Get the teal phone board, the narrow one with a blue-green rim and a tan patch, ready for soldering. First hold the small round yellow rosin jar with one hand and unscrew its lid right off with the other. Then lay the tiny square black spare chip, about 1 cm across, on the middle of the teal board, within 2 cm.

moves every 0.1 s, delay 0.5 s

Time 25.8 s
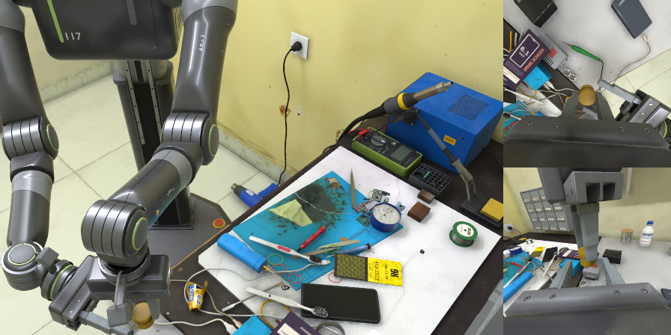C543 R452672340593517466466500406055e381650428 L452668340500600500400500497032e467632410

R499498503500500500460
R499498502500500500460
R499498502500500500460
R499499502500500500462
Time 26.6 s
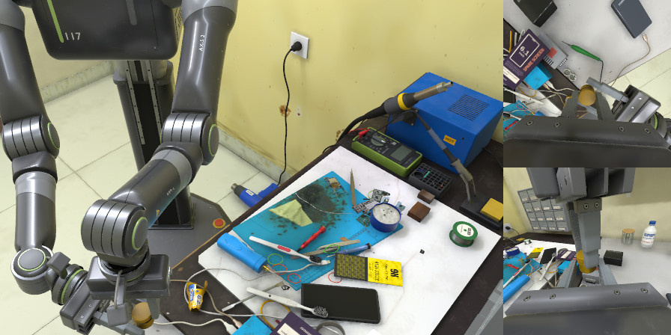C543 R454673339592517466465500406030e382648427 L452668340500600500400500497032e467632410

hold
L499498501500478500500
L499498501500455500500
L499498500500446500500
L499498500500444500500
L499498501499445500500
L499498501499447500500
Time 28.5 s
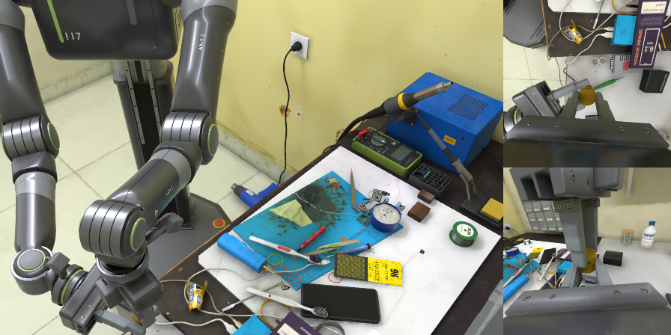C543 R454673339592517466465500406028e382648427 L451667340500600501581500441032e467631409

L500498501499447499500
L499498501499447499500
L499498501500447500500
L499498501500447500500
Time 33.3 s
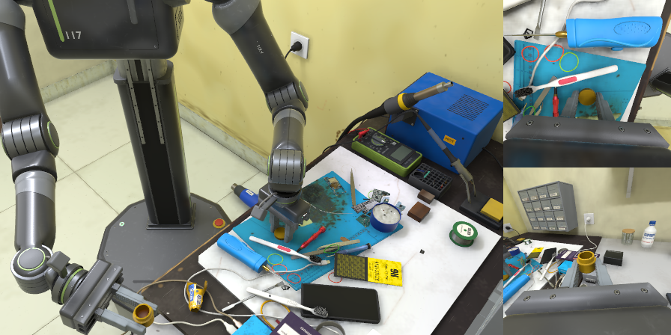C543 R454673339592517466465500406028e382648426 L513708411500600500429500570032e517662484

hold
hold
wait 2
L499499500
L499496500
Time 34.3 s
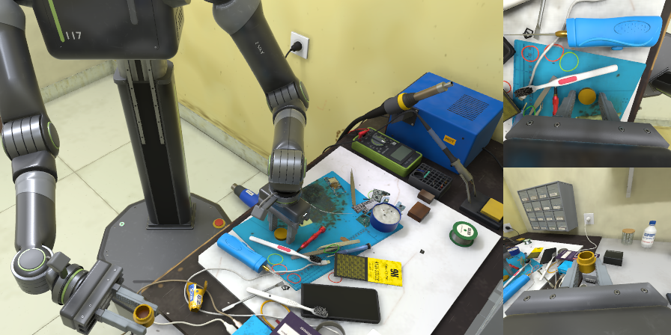C543 R454673339592517466465500406028e382648426 L513708411500600500429500570043e517662484

L479471464493500498500
L476478458491500498500
L475482457492500498500
L475482458494500499500
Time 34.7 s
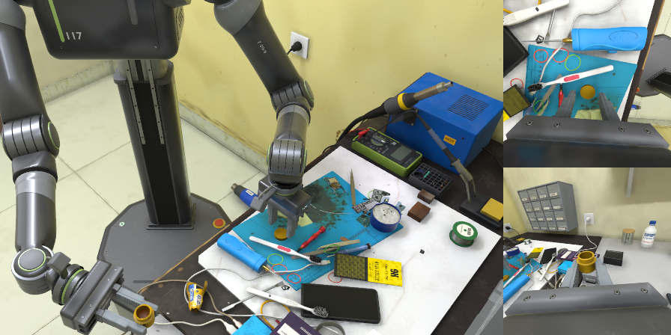C543 R454673339592517466465500406028e382648426 L512697408501600498429502570044e521660480

L475482459496500501500
L475483460
L473482460499500501500
L471481462
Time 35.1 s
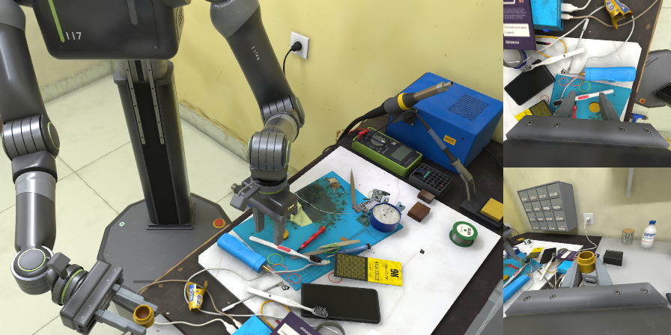C543 R454673339592517466465500406028e382648426 L502687391503599486429512569044e510662464

L470480464500500501500
R499498502 L469479465500500502500
L468479466
L468480467500500501500
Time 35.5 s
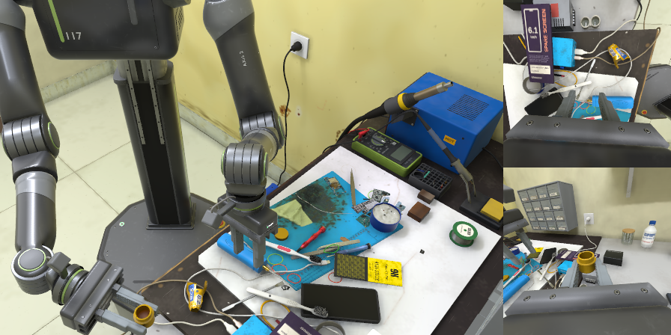C543 R454673339592517466465500406028e382648427 L491679372502599483429513569044e498660445

L466481469503500501500
L463483472507500500500
L460488479508500500500
L460493487508500500500
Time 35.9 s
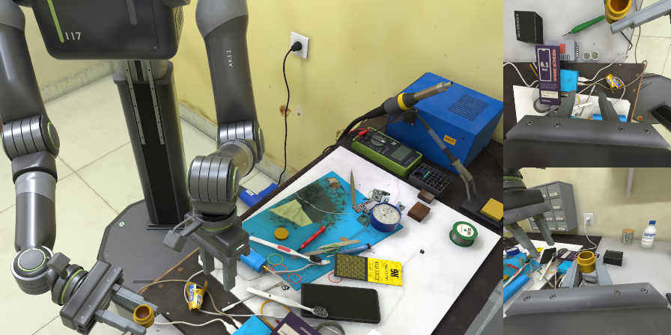C543 R454673339592517466465500406028e382648427 L478671355500599484428511569044e486651428

L469500494506500500500
L479504498503500499500
L489508500
L496509500500500500500
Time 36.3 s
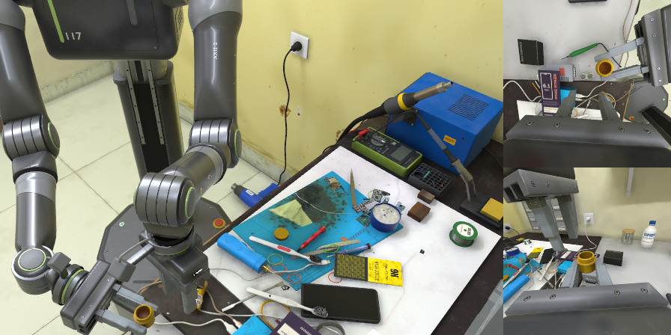C543 R454673339592517466465500406028e382648427 L462664343499600493428504570044e474638413

L499507501
hold
L500499502
hold
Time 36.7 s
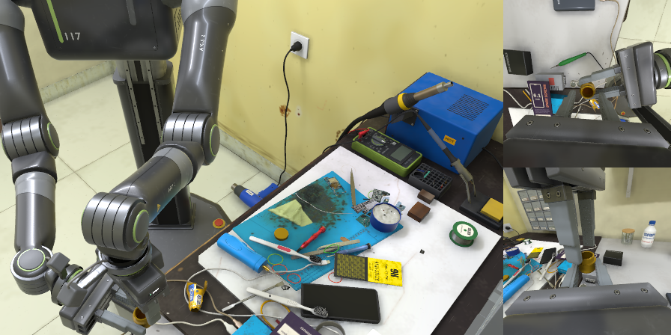C543 R454673339592517466465500406028e382648427 L452666340500600500428501570044e467632409

L500499502500500500496
hold
hold
hold
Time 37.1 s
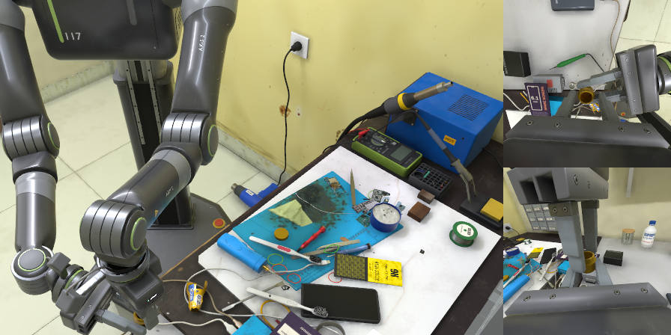C543 R454673339592517466465500406028e382648427 L451668340500600500428500570044e467632410

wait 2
L500499501500500500496
hold
L499499502500500500496
L499499502
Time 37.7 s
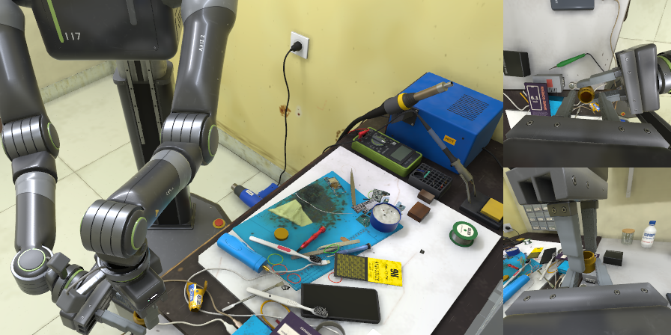C543 R454673339592517466465500406028e382648427 L451668340500600500428500570040e467632410

L500499502500500500496
hold
L499499502500500500496
hold
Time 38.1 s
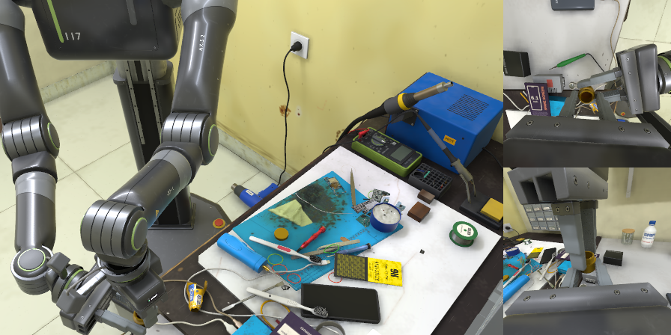C543 R454673339592517466465500406028e382648427 L451668340500600500428500570032e467632410

hold
L499499502500500500496
L499499502500500500496
L499499502500500500505
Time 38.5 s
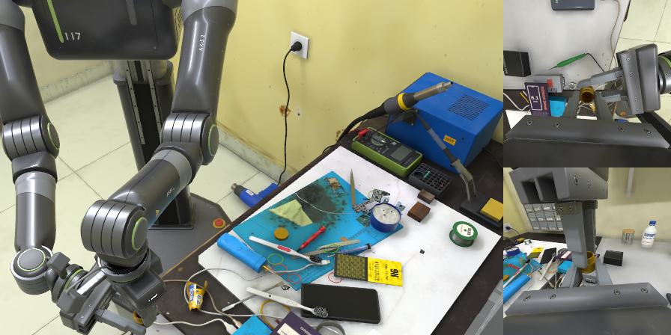C543 R454673339593517466466500406028e382648427 L452668340500600500428500570026e467632410

hold
R500498501500500500525
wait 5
R497499503 L502498502
R485496508 L514497506498500500500
R472493512 L528497511497500500500
R468492514 L540500516496499501500
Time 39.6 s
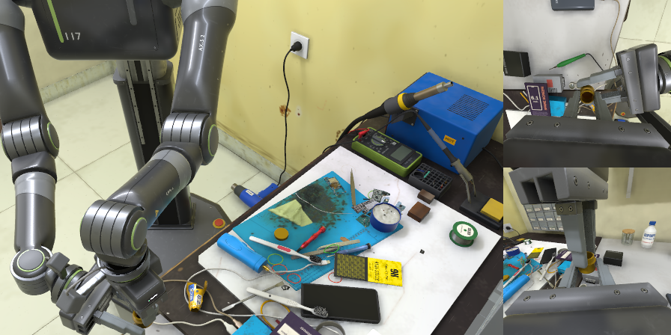C543 R454672339593517466465500406049e382648427 L451668340500600500428500570026e467632410

R471493513 L548504518495498500500
R483496508 L551507519496498500500
R494498503500500500500 L550507518498498500500
R500499501 L550508519499497499500
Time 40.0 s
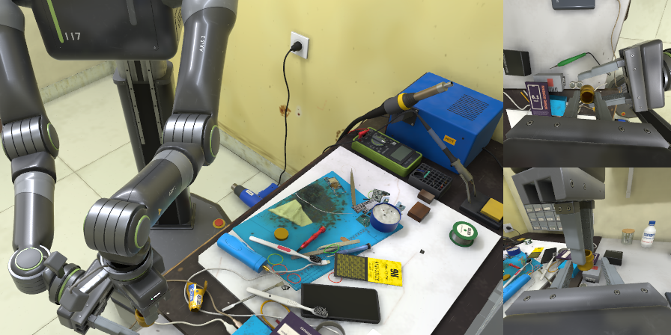C543 R450672340592517466465500406053e379653431 L456667341500600498428501570026e471636412

L550508520500497499500
L550507520500498499500
L550506520500498499500
L549506521500497499500
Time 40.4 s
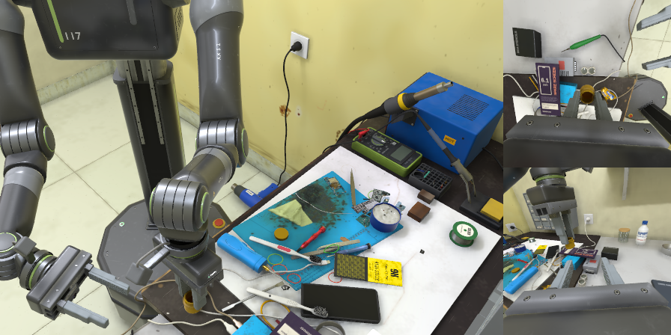C543 R440670344592517466465500406053e374656435 L477669349499600492427505568026e488645421

L548506522501497499500
L547506524501497499500
L546507526500498499500
L546507528500498499500
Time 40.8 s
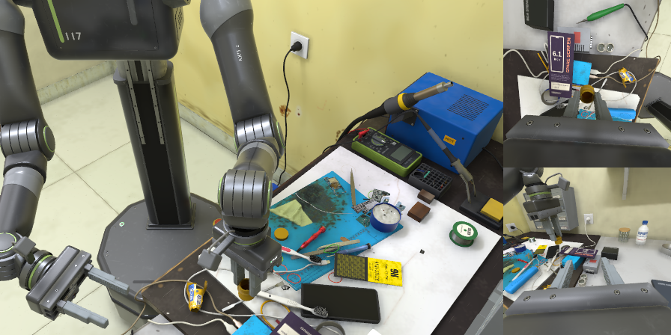C543 R440670344592517466465500406053e374656435 L499673357501600491424507565026e506648431

L545506529500497499500
L545505528500497499500
L545506528501498499500
L545506529502498500500
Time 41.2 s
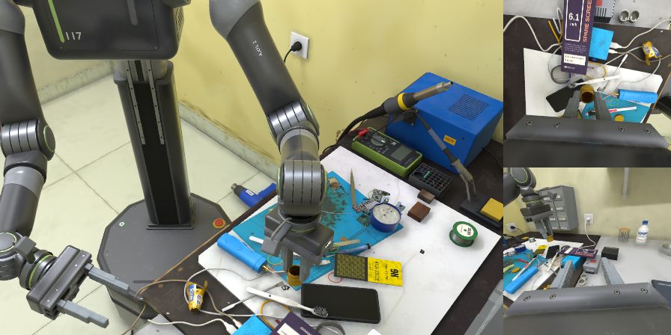C543 R440670344592517466465500406053e374656435 L521677367503600492421507562026e524646443

L545507529502498500500
L544508529503497501500
L542512529504497502500
L535523524503498502500
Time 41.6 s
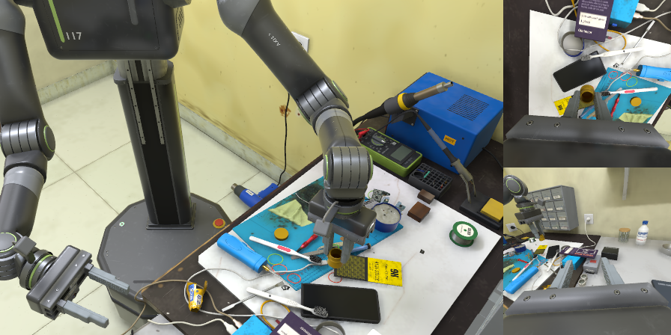C543 R440670344592517466465500406053e374656435 L542680380504600493419508559026e539639457

L527533518502498502500
L514535511
L504531504500499500500
L499522501
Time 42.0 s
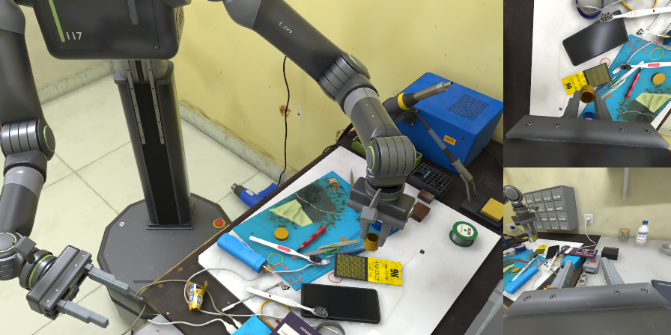C543 R440670344592517466465500406053e374656435 L562684392503600497417504556026e548631467

L498512501
L498505502
hold
hold
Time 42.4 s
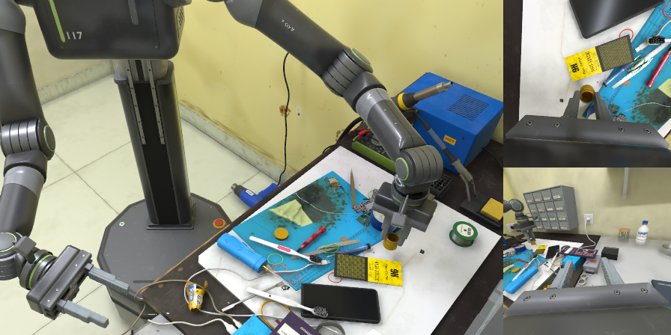C543 R440670344592517466465500406053e374656435 L572698399500600500416500554026e546635467

hold
hold
L499500501
L499499501500500500516
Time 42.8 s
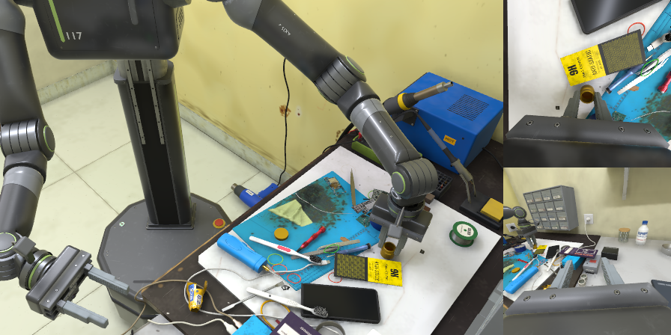C543 R440670344592517466465500406053e374656435 L572703399500600500415500553026e544636466

hold
hold
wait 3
L500496501
L507487502
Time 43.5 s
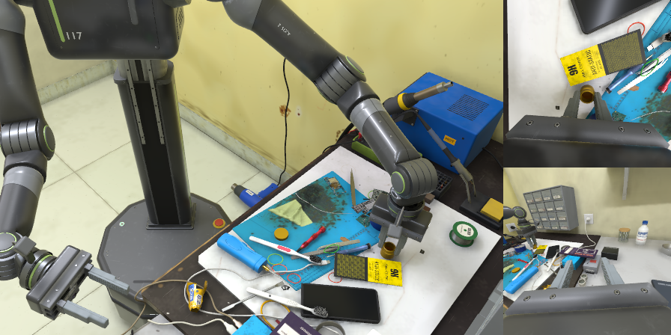C543 R440670344592517466465500406053e374656435 L572703399500600500416500554032e544636466

L516478502500500500496
L531484503
L542496504
L537507503
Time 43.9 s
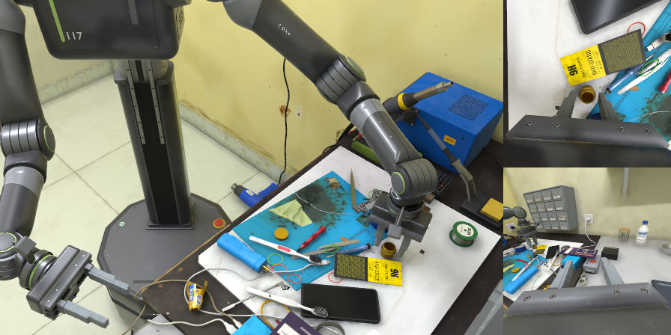C543 R440670344592517466465500406053e374656435 L572703399500600500415500553042e545636466

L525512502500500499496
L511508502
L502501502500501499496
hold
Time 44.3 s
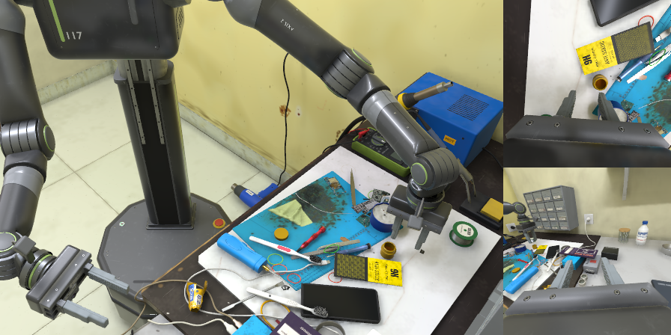C543 R440670344592517466465500406053e374656435 L585698400499600500415499553038e548630462

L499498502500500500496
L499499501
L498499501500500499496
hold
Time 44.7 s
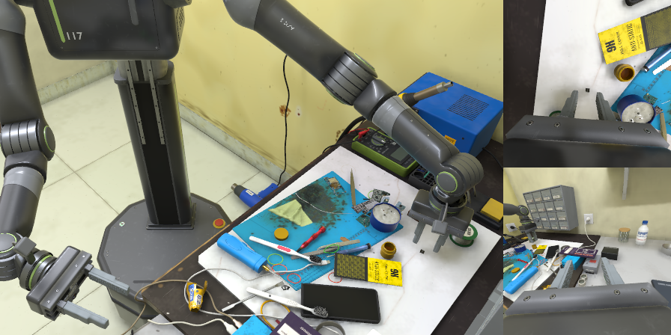C543 R440670344592517466465500406053e374656435 L592702400500600500416499554030e547628455

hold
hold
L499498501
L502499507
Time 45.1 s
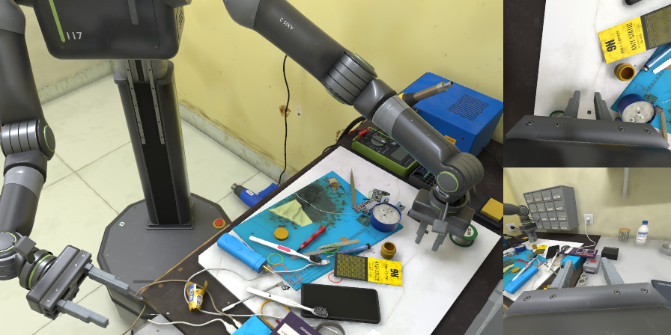C543 R440670344592517466465500406053e374656435 L592702400500600500416500554022e546628455

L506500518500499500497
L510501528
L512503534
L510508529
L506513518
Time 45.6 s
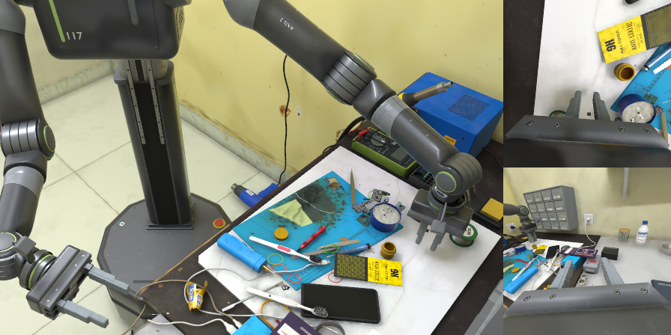C543 R440670344592517466465500406053e374656435 L592702400500600500416500554022e547628456

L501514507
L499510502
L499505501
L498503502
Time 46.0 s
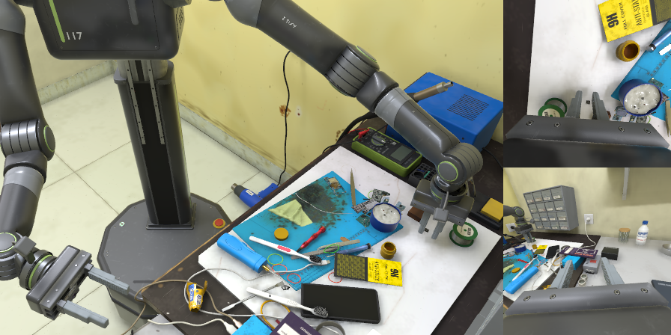C543 R440670344592517466465500406053e374656435 L598703412500600501415500553019e550628465

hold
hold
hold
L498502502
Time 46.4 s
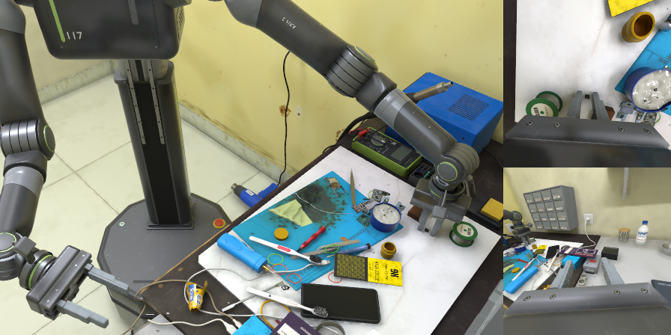C543 R440670344592517466465500406053e374656435 L599708415500600501415500553019e549629463

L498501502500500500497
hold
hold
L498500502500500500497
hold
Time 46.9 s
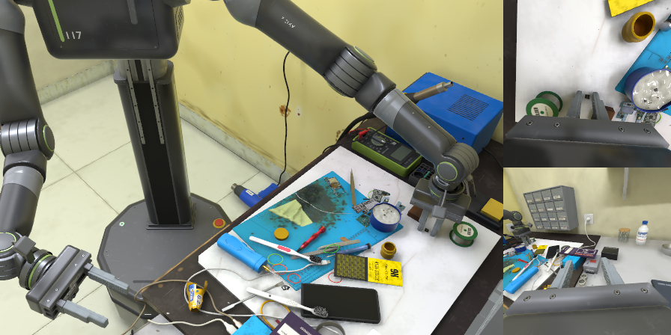C543 R440670344592517466465500406053e374656435 L599708415500600500415500553019e549629463

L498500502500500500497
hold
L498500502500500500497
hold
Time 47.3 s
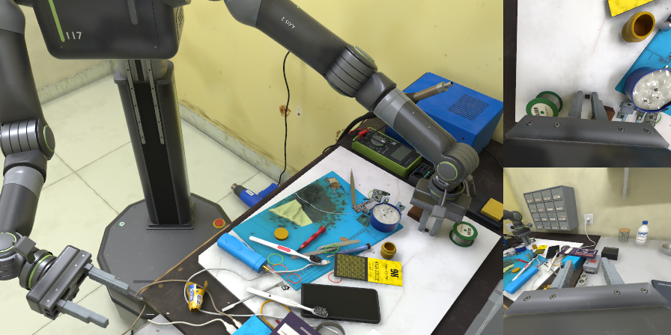C543 R440670344592517466465500406053e374656435 L599708415500600500415500553013e549629464

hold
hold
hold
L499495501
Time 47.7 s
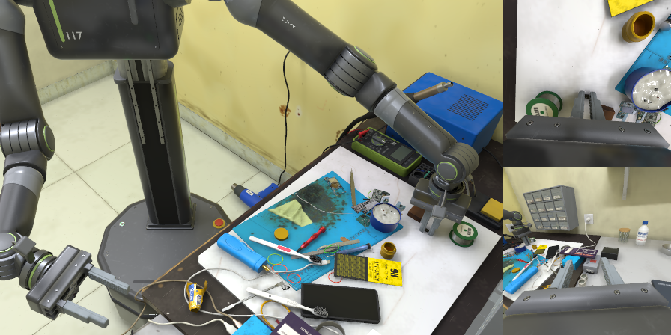C543 R440670344592517466465500406053e374656435 L599708415500600500415500553008e549629464

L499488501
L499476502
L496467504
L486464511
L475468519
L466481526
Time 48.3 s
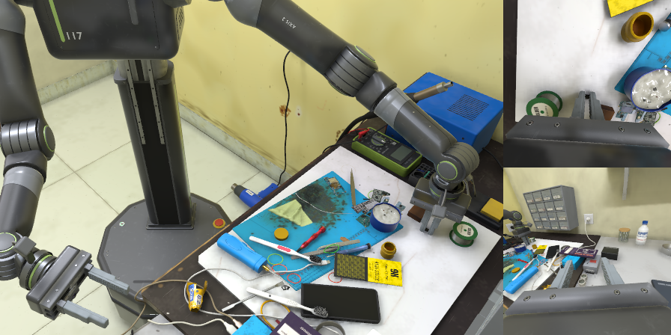C543 R440670344592517466465500406053e374656435 L599707415500600500415500553008e550628465

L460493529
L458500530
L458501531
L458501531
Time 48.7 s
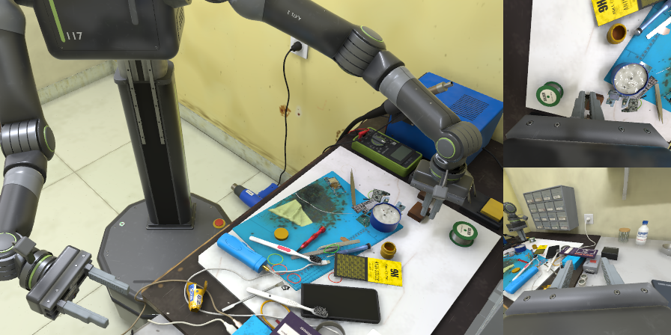C543 R440670344592517466465500406053e374656435 L593693419501600500415500553008e556620481

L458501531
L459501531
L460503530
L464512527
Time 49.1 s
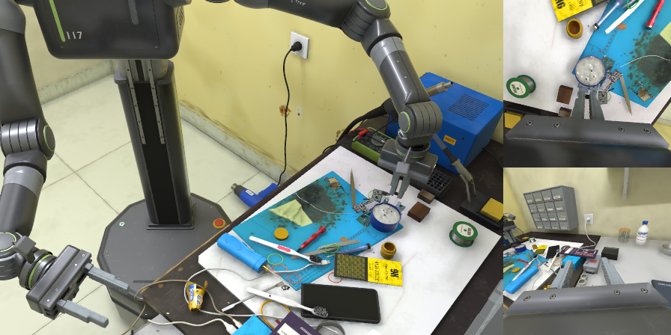C543 R440670344592517466465500406053e374656435 L576692432501600500416500554008e559610499

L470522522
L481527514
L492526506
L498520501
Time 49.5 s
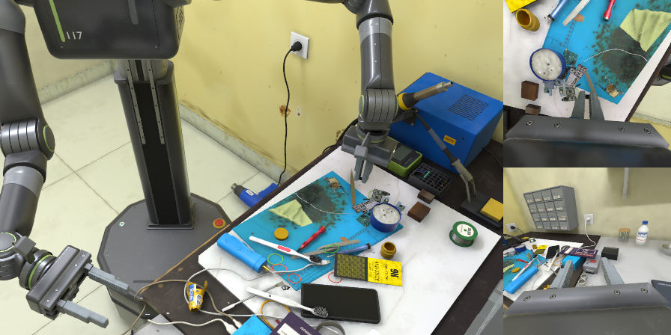C543 R440670344592517466465500406053e374656435 L558693445501600500415500553008e560600508

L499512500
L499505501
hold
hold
